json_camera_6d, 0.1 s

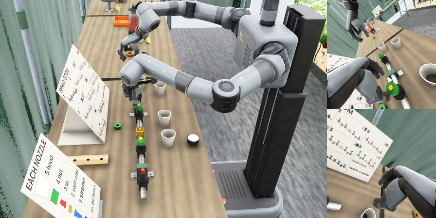R -167 -248 1528, -2 81 58, -98 -13 14, 39, tips 17 18 124, 26 74 124, 6 75 124, -13 41 66. L -128 -33 1352, -2 82 57, 19 57 -80, 49, tips 15 -12 124, 26 -76 125, 6 -77 125, -13 -40 67. Base. Camera 1716, 2 -82 -57
{"right": {"position": [-0.167, -0.248, 1.528], "rotation": [-0.192, 0.568, -0.801, -0.981, -0.127, 0.145], "gripper": 0.039, "thumb": [0.017, 0.018, 0.124], "index": [0.026, 0.074, 0.124], "middle": [0.006, 0.075, 0.124], "ring": [-0.013, 0.041, 0.066]}, "left": {"position": [-0.128, -0.033, 1.352], "rotation": [0.981, -0.096, 0.169, 0.194, 0.566, -0.802], "gripper": 0.049, "thumb": [0.015, -0.012, 0.124], "index": [0.026, -0.076, 0.125], "middle": [0.006, -0.077, 0.125], "ring": [-0.013, -0.040, 0.067]}, "base": [0.000, 0.000, 0.000]}

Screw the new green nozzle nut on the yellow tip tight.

{"right": {"position": [-0.167, -0.249, 1.529], "rotation": [-0.191, 0.567, -0.801, -0.981, -0.126, 0.145], "gripper": 0.040, "thumb": [0.017, 0.019, 0.124], "index": [0.026, 0.074, 0.124], "middle": [0.006, 0.075, 0.124], "ring": [-0.013, 0.041, 0.066]}, "left": {"position": [-0.125, -0.042, 1.366], "rotation": [0.977, -0.104, 0.185, 0.211, 0.565, -0.797], "gripper": 0.034, "thumb": [0.017, -0.018, 0.124], "index": [0.026, -0.076, 0.125], "middle": [0.006, -0.077, 0.125], "ring": [-0.013, -0.040, 0.066]}, "base": [0.000, 0.000, 0.000]}
